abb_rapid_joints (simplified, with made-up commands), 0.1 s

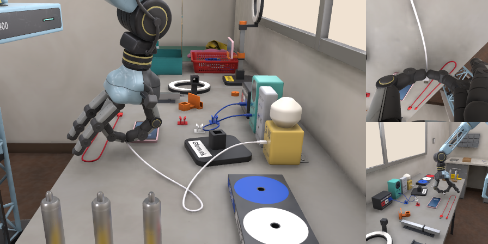R joints 61 62 53 128 -70 50 -170, 473 -115 35, -21 6 -98, -80 -59 13, 0, tips 0 -13 157, 30 108 169, 0 9 160, -30 108 169. Torso joints 577. Camera 722 -829 351, -15 93 -34, 99 16 1
MoveAbsJ [60.8,61.8,53.0,127.8,-70.4,49.8,-170.4], v10, fine, tool0;
g_MoveTo 0.0;
Set_thumb [0.0,-13.0,157.3];
Set_index [30.3,108.3,169.2];
Set_middle [0.0,9.1,159.8];
Set_ring [-30.3,108.5,169.0];
Set_torso [576.5];

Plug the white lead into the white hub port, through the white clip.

MoveAbsJ [60.9,62.0,53.1,127.6,-70.0,49.9,-170.7], v10, fine, tool0;
Set_thumb [0.0,-10.7,155.8];
Set_index [30.3,109.1,169.1];
Set_middle [0.0,6.5,158.5];
Set_ring [-30.3,109.5,169.0];
